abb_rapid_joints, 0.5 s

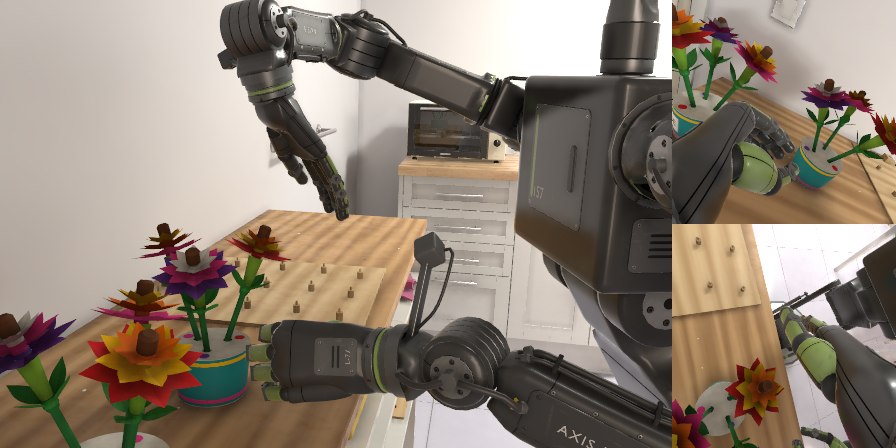R joints 112 12 -100 77 -57 103 37, 463 -35 250, 31 18 -93, -84 -41 -36, 26, tips 59 102 75, 26 138 103, 4 148 108, -17 136 105, -42 115 93. L joints -4 45 -12 127 43 -28 69, 448 142 130, 30 -87 -40, -95 -25 -16, 11, tips 15 -34 124, 21 -60 125, 4 -60 125, -12 -60 122, -28 -62 109. Torso joints 465. Base. Camera 442 786 419, -7 -97 -23, -100 7 1
T_ROB_R: MoveAbsJ [112.5,12.3,-99.7,76.9,-56.8,102.5,37.4], vmax, fine, tool0;
T_ROB_R: g_MoveTo 26.0;
T_ROB_R: Set_thumb [59.1,101.7,75.0];
T_ROB_R: Set_index [25.5,138.0,102.8];
T_ROB_R: Set_middle [4.1,147.5,107.8];
T_ROB_R: Set_ring [-16.9,136.4,105.1];
T_ROB_R: Set_little [-41.8,115.4,92.7];
T_ROB_L: MoveAbsJ [-3.7,44.6,-11.8,127.4,43.2,-28.1,68.7], vmax, fine, tool0;
T_ROB_L: g_MoveTo 11.1;
T_ROB_L: Set_thumb [14.7,-33.6,124.3];
T_ROB_L: Set_index [21.0,-59.5,125.4];
T_ROB_L: Set_middle [4.1,-59.8,124.9];
T_ROB_L: Set_ring [-12.5,-60.1,121.8];
T_ROB_L: Set_little [-27.8,-62.1,109.3];
Set_torso [465.2];
Set_base [0.0,0.0,0.0];

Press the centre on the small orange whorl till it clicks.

T_ROB_R: g_MoveTo 0.0;
T_ROB_R: Set_thumb [22.3,45.3,81.0];
T_ROB_R: Set_index [16.4,52.0,126.1];
T_ROB_R: Set_middle [6.1,43.0,79.6];
T_ROB_R: Set_ring [-10.3,39.9,67.7];
T_ROB_R: Set_little [-22.7,38.2,63.5];
T_ROB_L: g_MoveTo 10.9;
T_ROB_L: Set_thumb [14.7,-33.7,124.3];
T_ROB_L: Set_index [21.0,-59.2,125.7];
T_ROB_L: Set_middle [4.1,-59.9,124.9];
Set_base [-0.1,-0.1,0.0];
